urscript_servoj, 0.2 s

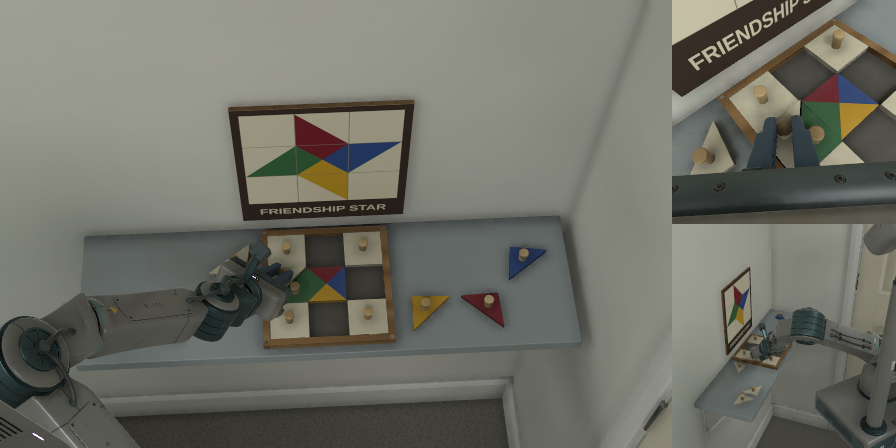R joints -90 57 -58 124 -21 -16 -100, 525 295 40, 75 5 -66, 7 -100 -1, 14. Torso joints 490. Camera -99 -293 1641, 41 31 -86, 61 -79 0
servoj([-1.5742, 0.9875, -1.0201, 2.1608, -0.3646, -0.2809, -1.7430])
rq_move(223)
set_torso([0.490])

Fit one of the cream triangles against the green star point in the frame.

servoj([-1.5723, 1.0050, -1.0162, 2.1612, -0.3565, -0.2931, -1.7384])
rq_move(238)
